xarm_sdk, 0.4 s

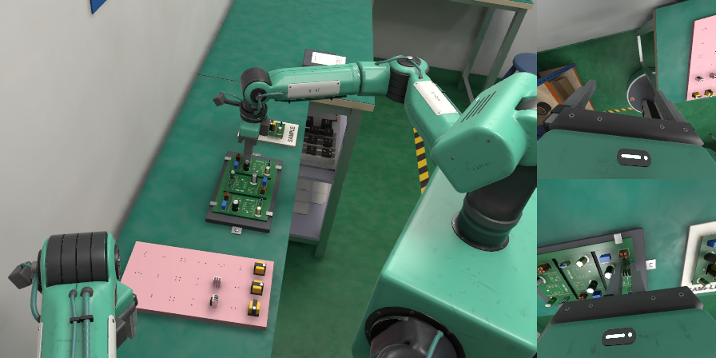R 619 -347 47, 1 -1 -100, 37 -93 1, 15. L 439 375 223, 0 0 -100, 0 -100 0, 110. Camera 109 632 915, 31 -69 -65, -86 -49 11
right.set_servo_cartesian([619.2, -346.9, 46.7, 179.6, -0.3, 22.0])
right.set_gripper_position(116)
left.set_servo_cartesian([439.5, 375.4, 223.5, 180.0, 0.1, 0.0])
left.set_gripper_position(850)

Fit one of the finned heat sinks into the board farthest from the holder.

right.set_servo_cartesian([619.1, -347.1, 40.4, 179.5, -0.3, 22.0])
right.set_gripper_position(3)
left.set_servo_cartesian([439.4, 375.3, 223.6, 180.0, 0.1, 0.0])
